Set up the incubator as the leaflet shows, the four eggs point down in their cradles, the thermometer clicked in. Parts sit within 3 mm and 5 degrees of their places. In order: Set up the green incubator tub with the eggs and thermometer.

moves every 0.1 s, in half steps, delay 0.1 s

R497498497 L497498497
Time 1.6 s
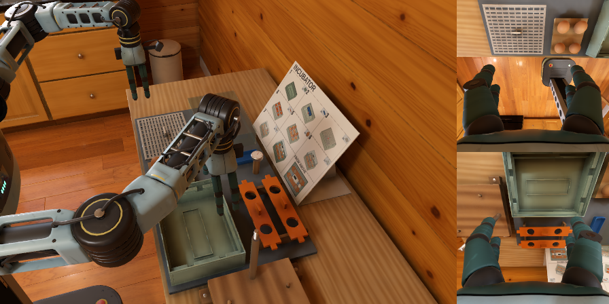C542 R500668399500600500470500596112t519434631i519566631m481566631r481434631e457623336 L434659499500600500530500405112t519566631i519434631m481434631r481566631e359615510

R501490499
R507476499
R514456503
R520440503
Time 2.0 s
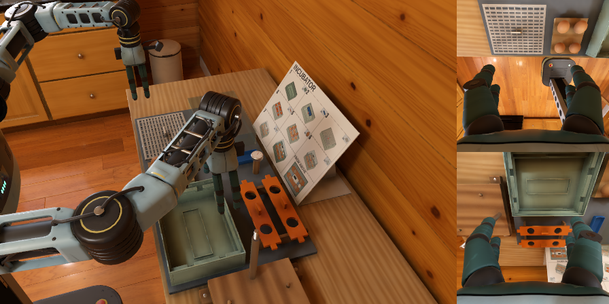C542 R500666399500600500470500596112t519434631i519566631m481566631r481434631e457622337 L434659499500600500530500404112t519566631i519434631m481434631r481566631e359615510

R520438506
R517448503
R510466502
hold
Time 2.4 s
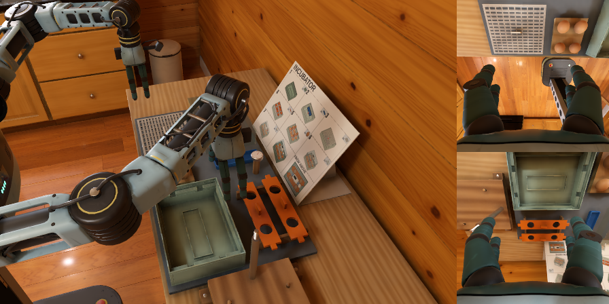C542 R504657401500600500470500595112t519434631i519566631m481566631r481434631e456618342 L434659499500600500530500404112t519566631i519434631m481434631r481566631e359615510

R500492497
hold
hold
hold
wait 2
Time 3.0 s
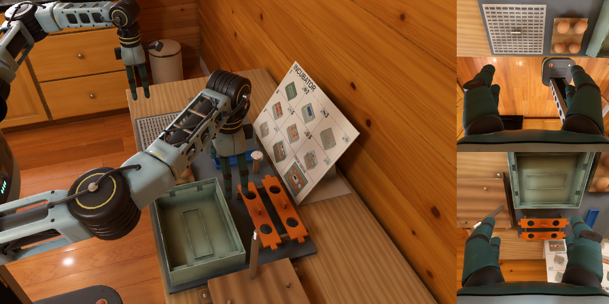C542 R504655401500600500470500596112t519434631i519566631m481566631r481434631e455617344 L434659499500600500530500404112t519566631i519434631m481434631r481566631e359615510

R497498494
hold
hold
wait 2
B503498497
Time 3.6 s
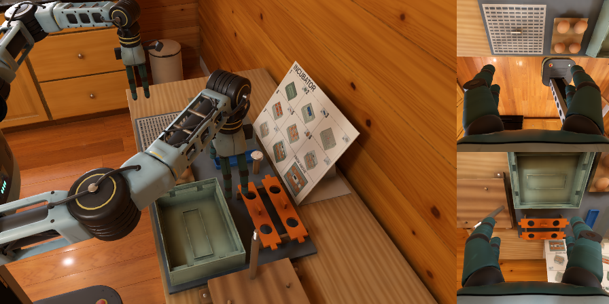C542 R504655401500600500470500596112t519434631i519566631m481566631r481434631e455617343 L434659499500600500530500404112t519566631i519434631m481434631r481566631e359615510

B512492491
B524484482
L510500493 B534477475
B541473469
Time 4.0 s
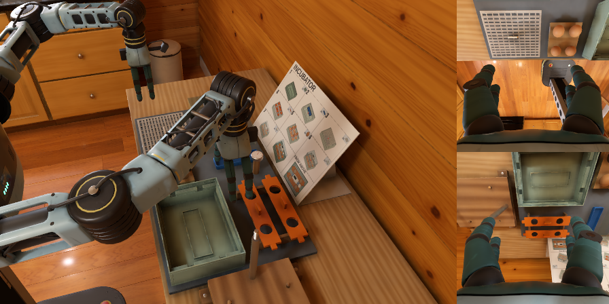C542 R509654395501600499473501596112t519434631i519566631m481566631r481434631e460617339 L441658496501600499527499404112t519566631i519434631m481434631r481566631e369615508

B545470467
B544471467
B538474471
B530479476
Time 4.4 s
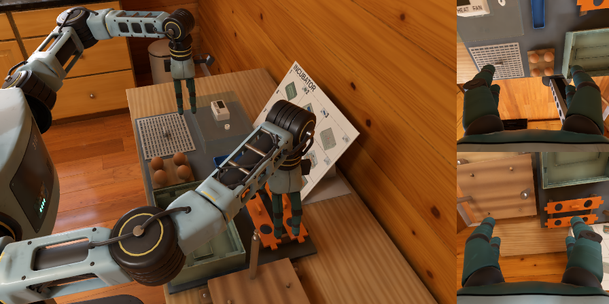C542 R533656373500600500482500598112t519434631i519566631m481566631r481434631e477617322 L476659479499600500518500402112t519566631i519434631m481434631r481566631e402615499

B520486484
B509494493
hold
hold
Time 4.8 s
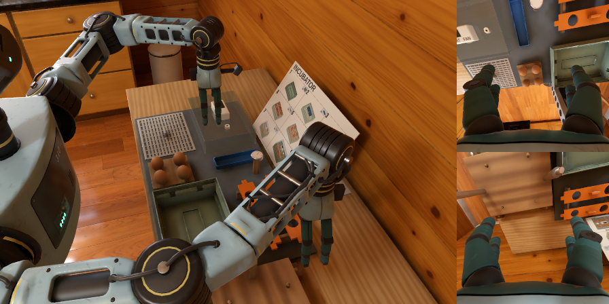C542 R543656360500600500487500599112t519434631i519566631m481566631r481434631e484617312 L491659469499600500513500401112t519566631i519434631m481434631r481566631e418615493

hold
hold
hold
hold
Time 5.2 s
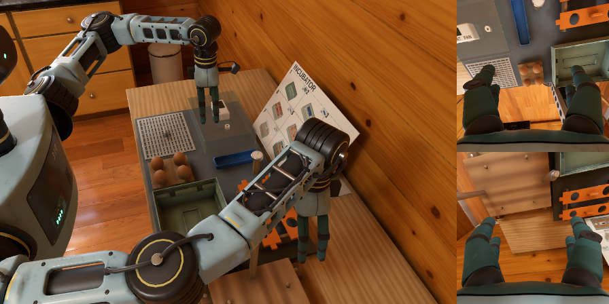C542 R542655361500600500487500599112t519434631i519566631m481566631r481434631e484617313 L490659470500600500513500401112t519566631i519434631m481434631r481566631e418615493

hold
hold
hold
hold
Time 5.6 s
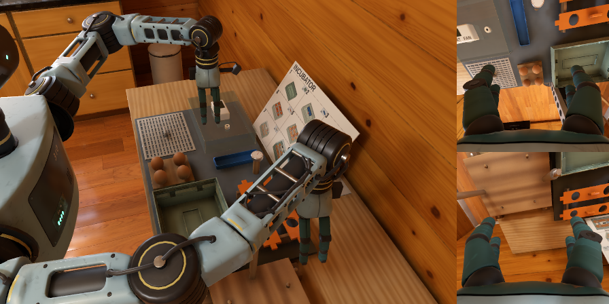C542 R542655361500600500487500599112t519434631i519566631m481566631r481434631e484617313 L490659470500600500513500401112t519566631i519434631m481434631r481566631e418615493

hold
R497504497 L497502497
R497514497e500516506 L497514497e503516500
R497532497e500534503 L497532497e503532500
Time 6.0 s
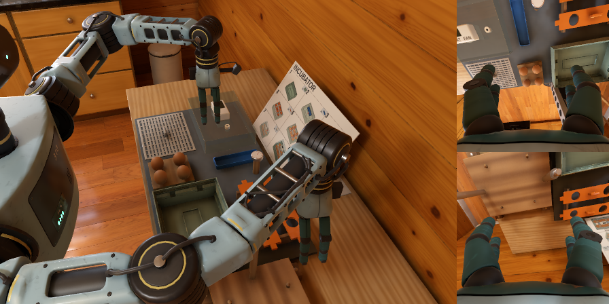C542 R542655361500600500487500599112t519434631i519566631m481566631r481434631e484617313 L490659470500600500513500401112t519566631i519434631m481434631r481566631e418615493

R497550497e500546503 L499550499e503544500
R497558497e501554501 L499558499e503550500
R497554497e500552503 L499552499e501548499
R497552497e500554503 L497552497e503550497
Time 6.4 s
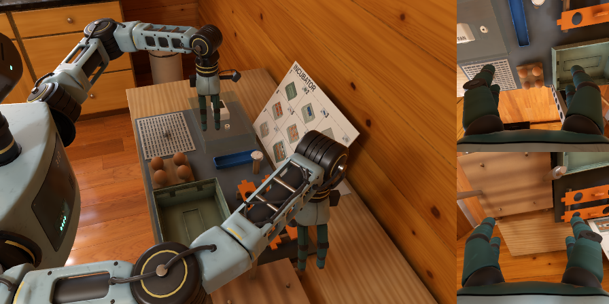C542 R542662361500600500487500599112t519434631i519566631m481566631r481434631e484623313 L490666470500600500513500401112t519566631i519434631m481434631r481566631e418621493

R497550497e500554506 L497550497e504552499
R497548497e500552506 L497548497e504552499
R497546497e500548506 L499544499e504550499
R497536497e498544507 L499534499e504546499
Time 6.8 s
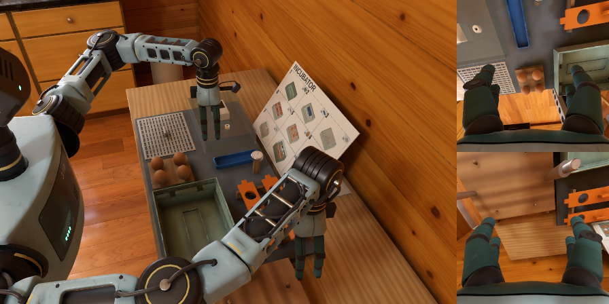C542 R542671361500600500487500599112t519434631i519566631m481566631r481434631e484631313 L490674470500600500513500401112t519566631i519434631m481434631r481566631e418630493

hold
hold
hold
L497500497
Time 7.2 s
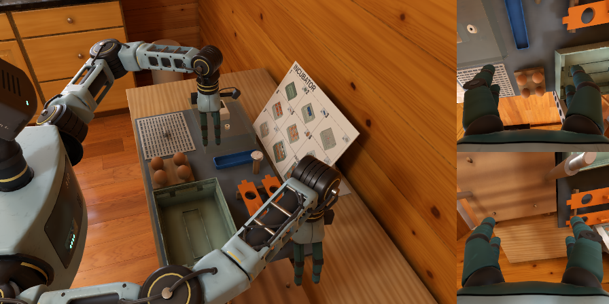C542 R542675361500600500487500599112t519434631i519566631m481566631r481434631e484637313 L490679470500600500513500401112t519566631i519434631m481434631r481566631e418635493

R497502497
hold
Lt500498500i500502500m500502500r500497500
L504508501500498500500t500488500i500512500m500512500r500488500
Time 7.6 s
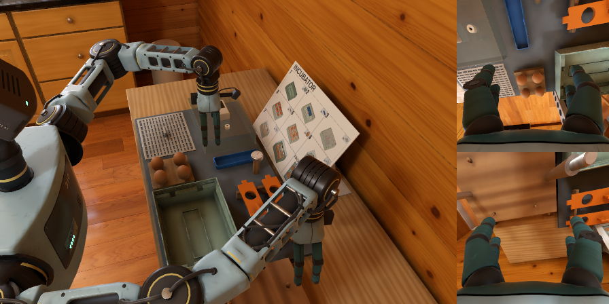C542 R542676361500600500487500599112t519434631i519566631m481566631r481434631e484637313 L490679470500600500513500401112t519566631i519434631m481434631r481566631e418635493

L513520504500496500500t500488500i500512500m500512500r500488500
L528540512500492500500t500489500i500511500m500511500r500489500
L542560518500488500500t500489500i500511500m500511500r500489500
L558578525501484499500t500489500i500511500m500511500r500489500
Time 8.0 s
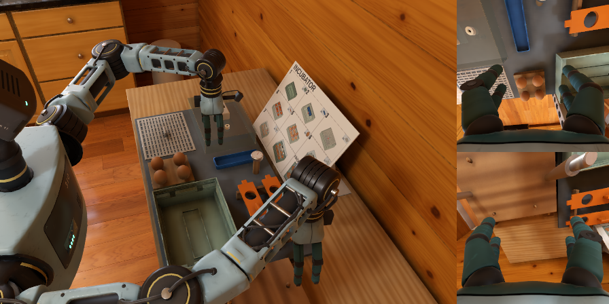C542 R542675361500600500487500599112t519434631i519566631m481566631r481434631e484637313 L493683471499600500516500401089t519552631i519447631m481447631r481553631e419636493

L565590529501482499500t500489500i500511500m500511500r500489500
L565598529501482499500t500489500i500511500m500511500r500489500
L559602526501482499500t500489500i500511500m500511500r500489500
L545596521501486496500t500488500i500511500m500511500r500489500
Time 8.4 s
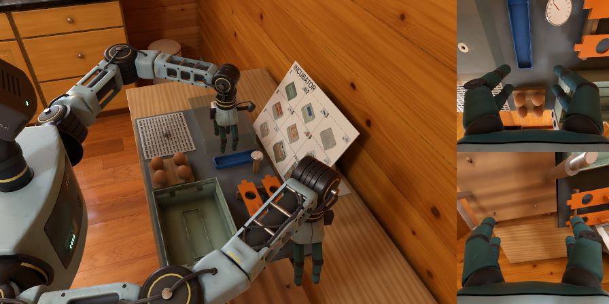C542 R542676361500600500487500599112t519434631i519566631m481566631r481434631e484637313 L503697476498600499525500403061t519538631i519460632m481460632r481540631e427638491

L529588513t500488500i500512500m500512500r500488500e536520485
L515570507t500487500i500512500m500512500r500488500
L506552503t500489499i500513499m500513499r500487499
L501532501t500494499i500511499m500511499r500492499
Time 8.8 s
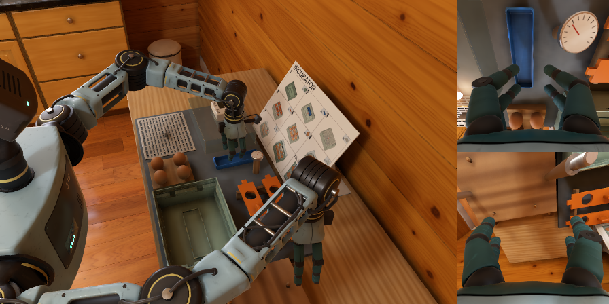C542 R542676361500600500487500599112t519434631i519566631m481566631r481434631e484637313 L508711478499600500530500404032t519522632i519473632m481473632r481526632e433641488

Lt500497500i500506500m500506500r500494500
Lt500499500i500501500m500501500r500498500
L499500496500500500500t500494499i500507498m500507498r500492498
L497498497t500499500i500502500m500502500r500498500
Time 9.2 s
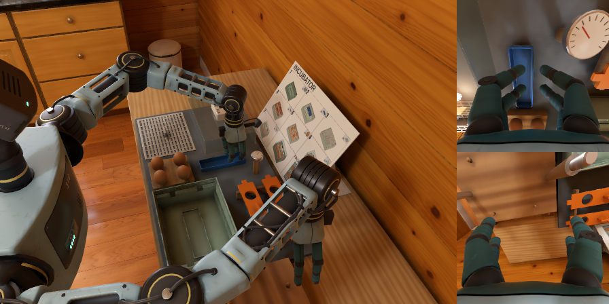C542 R542676361500600500487500599112t519434631i519566631m481566631r481434631e484637313 L509715479500600500530500405020t519518631i519481631m481481631r481519631e434642488

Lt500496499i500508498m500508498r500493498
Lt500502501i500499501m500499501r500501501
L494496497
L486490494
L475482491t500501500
